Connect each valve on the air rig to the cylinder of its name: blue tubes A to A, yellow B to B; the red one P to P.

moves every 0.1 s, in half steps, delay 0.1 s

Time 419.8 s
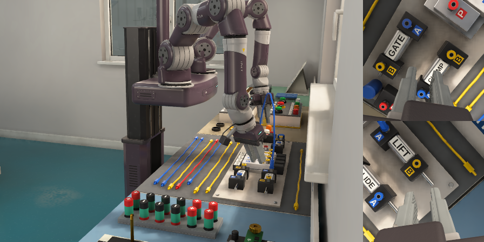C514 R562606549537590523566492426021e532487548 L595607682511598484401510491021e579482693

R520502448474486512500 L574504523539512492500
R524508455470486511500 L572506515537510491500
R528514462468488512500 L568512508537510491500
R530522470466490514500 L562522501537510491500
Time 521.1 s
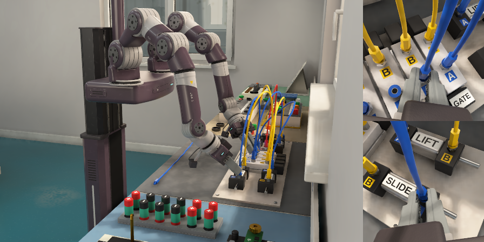C514 R548623569567571523533499406012e492517573 L572622623541569441418501443012e527519673

R499508502501500504500 L497512503505500503500
R499502502500500502500 L497504503502500501500
R499498504 L497500503500500502500
R499496504 L499498502
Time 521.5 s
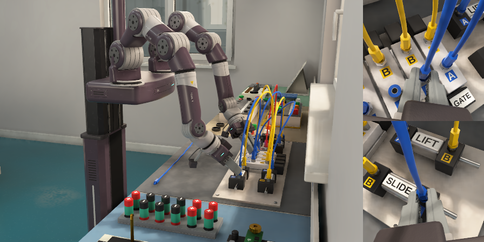C514 R548623569567571523533500406012e492517573 L572622623541569441418501443012e527518673

R499496504500500500500
hold
hold
hold
L499500502500500500510
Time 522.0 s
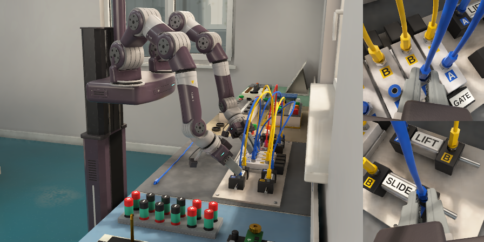C514 R548623569566571523533500406012e492516573 L572622623541570441418500443012e527518673

L499500502500500500509
hold
L499498502
L499496502
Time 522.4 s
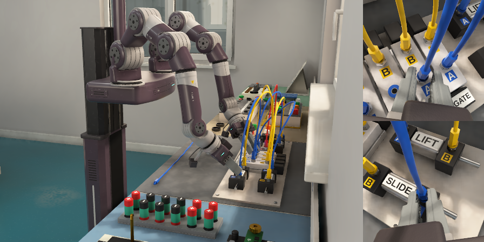C514 R548623569566571523533500406012e492516573 L572622623541570441418500443021e527518673

L503484497
L506470490
L509462487
L510466489500500502500
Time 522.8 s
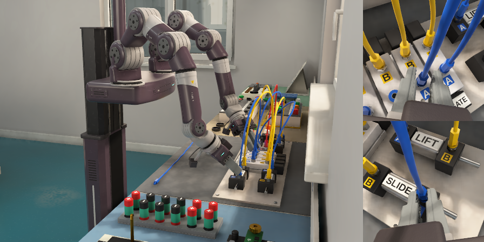C514 R548623569566571523533500406012e492516573 L573618622541570441418500443021e527515673

L505480495
L501490498
hold
L499498502500500500487
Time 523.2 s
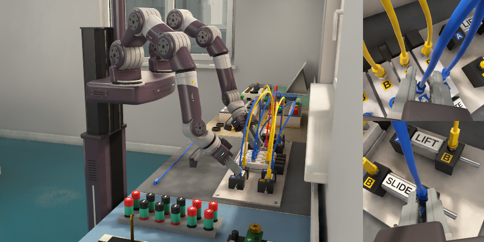C514 R548623569566571523533500406012e492516573 L574615620540571442418500443021e526512672

hold
hold
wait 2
L497506505
L497514505502500500500
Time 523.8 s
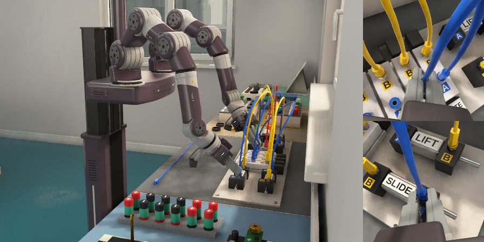C514 R548623569566571523533500406012e492516573 L574615620540571442418500443007e526511672

L497516505
L495522505502500501500
L496528507503500503500
L494534510
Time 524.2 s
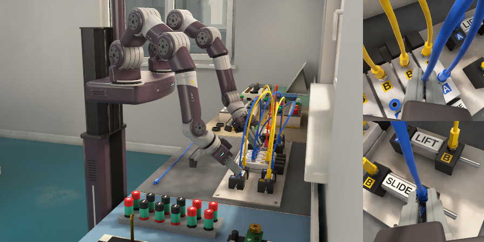C514 R548623569567571523533500405012e492516573 L575615620541570441418501443007e527513672

L492534510505500505497
hold
L494522508505500505500
L494512508503500503503
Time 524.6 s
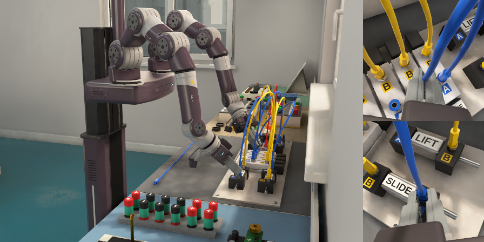C514 R548623569567571523533499405012e492517573 L575616620541570441417501444005e527514672

L495504505
L497496505502500501515
L497494505
hold
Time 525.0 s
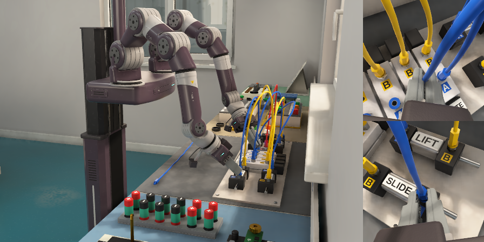C514 R548623569566571523533500406012e492516573 L574616620540570441417500444005e527513672

hold
L497498503
L496510507
L493520512
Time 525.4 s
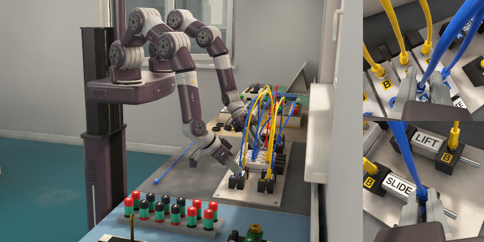C514 R548623569566571523533500406012e492516573 L574615620540571442417500444020e527512672

L491524515
L491522513
Re504502499 L492514510e495516505
hold
